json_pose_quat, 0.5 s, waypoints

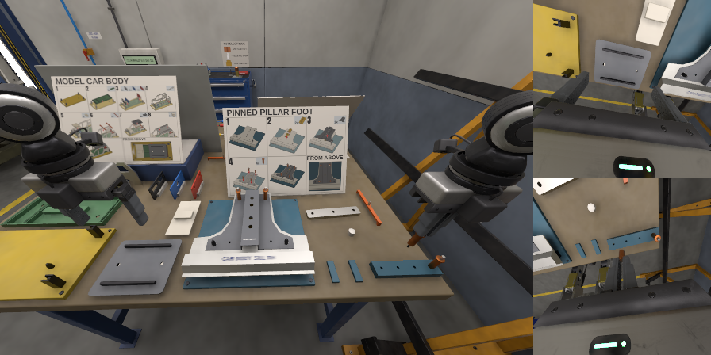R 328 -303 164, 0 0 -100, 2 -100 0, 5. L 350 310 166, 0 0 -100, 0 -100 0, 110. Base. Head 0 39. Camera 126 0 452, 78 0 -63, 0 -100 0
{"right": {"position": [0.328, -0.303, 0.164], "rotation": [0.001, 1.000, 0.011, -0.001], "gripper": 0.005}, "left": {"position": [0.350, 0.310, 0.166], "rotation": [0.001, -1.000, 0.000, 0.001], "gripper": 0.110}, "base": [0.000, 0.000, 0.000], "head": [0.001, 0.680]}

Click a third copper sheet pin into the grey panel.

{"right": {"position": [0.347, -0.117, 0.168], "rotation": [0.000, 1.000, 0.011, -0.001], "gripper": 0.000}, "left": {"rotation": [0.000, -1.000, -0.001, 0.001]}}
